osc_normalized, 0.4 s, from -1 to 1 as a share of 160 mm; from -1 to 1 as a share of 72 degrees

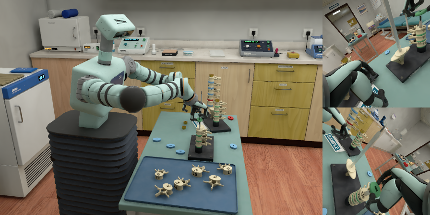R 549 -85 174, 0 0 -100, 83 55 0, 15, tips 14 20 91, 15 58 92, 5 37 53. L 483 149 114, 0 -26 -96, -100 0 0, 26, tips 13 -13 91, 14 -66 92, 5 -37 62. Base. Camera 666 -1331 724, -21 91 -36, 97 22 -1

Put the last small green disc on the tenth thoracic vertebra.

[0.012, -0.004, -0.016, -0.005, -0.004, -0.040, 0.99, 0.000, 0.000, 0.000, 0.000, 0.000, 0.000, 0.000, 0.000, 0.000, 0.000, 0.000, 0.000, 0.000, 0.000, 0.000, 0.34, 0.000, 0.000, 0.000, 0.000, 0.000, 0.000, 0.000, 0.000, 0.000, 0.000, 0.000, 0.000]
